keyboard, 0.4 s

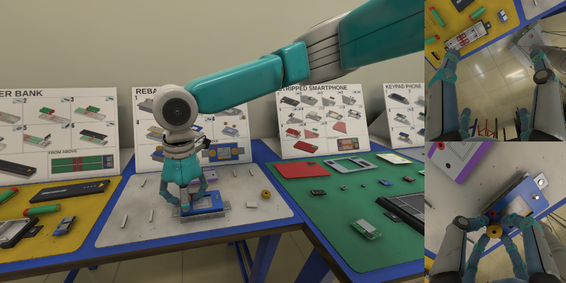R -62 267 238, 1 100 1, 21 0 -98, 31, tips 0 -22 123, 22 0 123, 0 22 123, -22 0 123. L -394 44 73, 0 100 0, 89 0 46, 126, tips 0 73 123, 73 0 123, 0 -73 123, -73 0 123. Base. Camera 313, 0 45 90, 100 0 0

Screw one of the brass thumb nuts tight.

R> a1 q48 x1
